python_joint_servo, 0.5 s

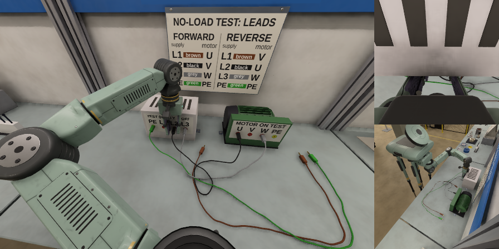R joints -71 105 74 106 71 100 142, 664 122 90, 0 0 -100, 0 -100 0, 31. Torso joints 587. Base. Head 7 40. Camera 241 10 477, 76 9 -64, 12 -99 0
arm.servo_j([-1.248, 1.834, 1.292, 1.854, 1.236, 1.750, 2.472])
arm.gripper.move(0.031)
torso.move(0.587)
base.move(0.000, 0.000, 0.000)
head.move(0.121, 0.693)

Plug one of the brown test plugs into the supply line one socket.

arm.servo_j([-1.263, 1.844, 1.271, 1.866, 1.211, 1.767, 2.466])
arm.gripper.move(0.034)
